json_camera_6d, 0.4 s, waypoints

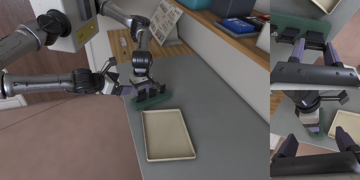R -56 -28 715, 74 2 67, 56 54 -63, 94. L 29 1 827, 2 75 66, -89 31 -33, 49. Camera 642, -2 -75 -66
{"right": {"position": [-0.056, -0.028, 0.715], "rotation": [0.377, -0.840, -0.389, 0.560, 0.542, -0.627], "gripper": 0.094}, "left": {"position": [0.029, 0.001, 0.827], "rotation": [0.454, 0.578, -0.678, -0.891, 0.312, -0.330], "gripper": 0.049}}

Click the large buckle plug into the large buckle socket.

{"right": {"position": [-0.056, -0.028, 0.715], "rotation": [0.376, -0.841, -0.389, 0.560, 0.541, -0.627], "gripper": 0.094}, "left": {"position": [0.029, 0.009, 0.837], "rotation": [0.454, 0.578, -0.679, -0.891, 0.312, -0.330], "gripper": 0.039}}
